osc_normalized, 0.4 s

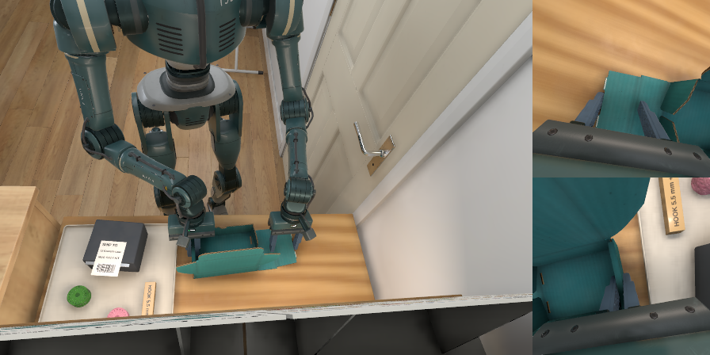R 469 -112 39, 34 -8 -94, -20 -98 1, 9. L 527 139 20, 33 -12 -94, -20 -98 5, 61. Base. Camera 763 -159 875, -46 32 -83, 36 92 16

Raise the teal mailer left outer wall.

[0.000, 0.000, 0.000, 0.000, 0.000, 0.000, 0.99, -0.012, -0.051, 0.149, 0.003, 0.008, -0.007, -0.09, 0.000, 0.000, 0.000]
